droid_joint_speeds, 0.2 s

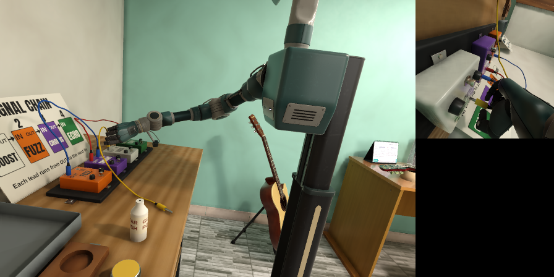R joints 44 47 -59 78 117 -13 -135, 706 -196 93, 92 -5 -39, 4 100 -3, 10, tips 18 29 106, 18 65 108, 6 43 73, -10 40 64, -22 40 58. Torso joints 750. Base. Camera 290 716 399, -1 -97 -26, -99 -2 12

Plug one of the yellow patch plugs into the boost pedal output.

[0.23, 0.12, -0.24, 0.14, -0.16, 0.07, 0.37, 0.93, -0.002, 0.009, -0.001, 0.002, -0.009, 0.000, 0.000, 0.000, 0.000, 0.000, 0.000, 0.000, 0.000, 0.000, 0.000, 0.000, 0.000, 0.000, 0.00]
